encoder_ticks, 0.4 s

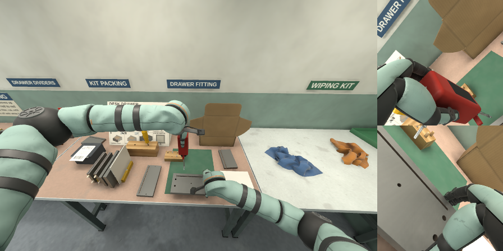R joints 41 29 -56 106 43 -102 100, 457 -70 37, 0 -2 -100, 100 1 0, 81, tips 14 -17 101, 18 92 102, 4 91 105. L joints 95 44 -76 106 90 -99 116, 509 39 272, 0 -1 -100, -100 0 0, 35, tips 12 -15 105, 17 -62 105, 3 -63 105. Torso joints 290. Base. Camera 126 3 631, 81 3 -59, 3 -100 0
2510,2380,1408,3258,2541,885,3184,81,14,-17,101,18,92,102,4,91,105,3124,2550,1188,3258,3076,927,3365,35,12,-15,105,17,-62,105,3,-63,105,290,0,0,2048

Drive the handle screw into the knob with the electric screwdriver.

2510,2380,1408,3257,2541,885,3183,81,12,0,105,17,76,106,4,77,107,3169,2495,1149,3331,3111,871,3523,20,18,-59,84,17,-29,91,4,-47,100,290,0,0,2048
